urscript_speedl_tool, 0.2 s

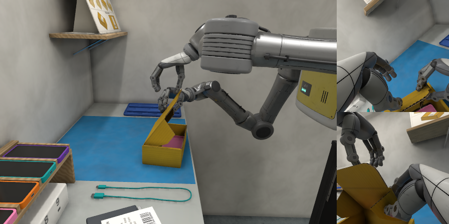R 1 318 914, -36 48 -80, -84 -53 5, 14, tips 15 26 135, 26 56 136, 6 56 136, -12 55 132. L 3 223 863, -12 99 2, 98 12 -15, 49, tips 13 -18 134, 25 -83 135, 7 -83 135, -11 -84 132. Base. Camera 1316, 1 34 94, 100 -3 0

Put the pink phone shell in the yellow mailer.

speedl(in_tool([0.000, 0.000, 0.000, 0.00, 0.00, 0.00]), a=5) # right
rq_move(231) # right
set_thumb([0.000, 0.000, 0.000]) # right
set_index([0.000, 0.000, 0.000]) # right
set_middle([0.000, 0.000, 0.000]) # right
set_ring([0.000, 0.000, 0.000]) # right
speedl(in_tool([0.001, 0.112, 0.065, 0.26, -0.01, 0.05]), a=5) # left
rq_move(135) # left
set_thumb([0.000, 0.000, 0.000]) # left
set_index([0.000, 0.000, 0.000]) # left
set_middle([0.000, 0.000, 0.000]) # left
set_ring([0.000, 0.000, 0.000]) # left
set_base([0.000, 0.000, 0.00])
